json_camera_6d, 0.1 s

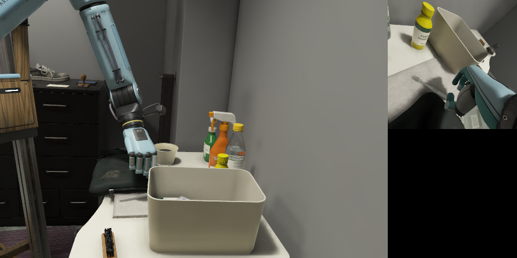R -138 134 890, -8 96 27, 54 27 -80, 12, tips 17 27 107, 17 66 107, 6 43 74, -9 41 66, -21 39 59. Camera 1166, 8 -96 -27
{"arm": {"position": [-0.138, 0.134, 0.890], "rotation": [0.835, -0.081, 0.544, 0.544, 0.265, -0.796], "gripper": 0.012, "thumb": [0.017, 0.027, 0.107], "index": [0.017, 0.066, 0.107], "middle": [0.006, 0.043, 0.074], "ring": [-0.009, 0.041, 0.066], "little": [-0.021, 0.039, 0.059]}}

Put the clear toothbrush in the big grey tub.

{"arm": {"position": [-0.138, 0.134, 0.890], "rotation": [0.834, -0.081, 0.546, 0.547, 0.263, -0.795], "gripper": 0.013, "thumb": [0.017, 0.027, 0.106], "index": [0.017, 0.066, 0.107], "middle": [0.006, 0.043, 0.074], "ring": [-0.010, 0.041, 0.065], "little": [-0.021, 0.039, 0.059]}}
